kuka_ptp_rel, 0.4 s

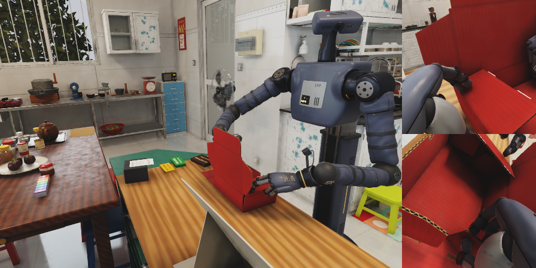R joints 45 38 -63 94 73 -52 -44, 516 -95 777, 17 -1 -99, 13 99 1, 0, tips 22 39 107, 19 52 109, 6 46 62, -10 43 56, -22 42 50. L joints -6 16 -1 112 59 -51 -10, 484 129 822, 18 -62 -76, -91 19 -37, 84, tips 15 5 125, 23 -93 125, 7 -94 125, -10 -40 63, -21 -39 56. Torso joints 678. Base. Camera 1054 769 1299, -42 -86 -29, -89 45 -3

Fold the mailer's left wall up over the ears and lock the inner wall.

R: PTP_REL {A1 0.03, A2 -0.06, A3 -0.01, A4 -0.09, A5 0.03, A6 -0.03, A7 -0.03}
L: PTP_REL {A1 1.52, A2 -0.12, A3 -0.12, A4 0.12, A5 -4.06, A6 -4.39, A7 6.98}
L: GRIP(74.8)
L: SET_thumb({thumb_x -2.9, thumb_y -8.0, thumb_z 1.1})
L: SET_index({index_x -0.5, index_y 3.6, index_z 1.1})
L: SET_middle({middle_x 0.2, middle_y 4.2, middle_z 0.3})
L: SET_ring({ring_x 0.1, ring_y 0.2, ring_z 1.6})
L: SET_little({little_x -0.4, little_y 0.0, little_z 2.4})
